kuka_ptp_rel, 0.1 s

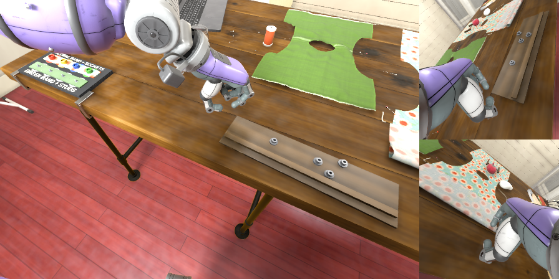R joints 145 128 -94 120 -103 73 -167, 297 -551 81, 0 -1 -100, 93 -36 0, 19, tips 17 23 106, 17 71 108, 6 43 74, -10 40 66. L joints 138 45 -110 118 87 -39 13, 478 36 51, 2 -2 -100, -47 88 -3, 9, tips 17 -30 107, 18 -64 108, 6 -43 75, -10 -40 66. Torso joints 337. Base. Head 11 55. Camera 182 14 356, 56 11 -82, 20 -98 0

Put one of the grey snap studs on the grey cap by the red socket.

R: PTP_REL {A1 -0.08, A2 0.17, A3 -0.84, A4 0.02, A5 -0.44, A6 -0.60, A7 -0.01}
R: GRIP(19.2)
L: PTP_REL {A1 -1.10, A2 -3.91, A3 0.14, A4 -1.23, A5 -0.24, A6 0.89, A7 -0.84}
L: GRIP(9.1)
SET_torso({t1 4.4})
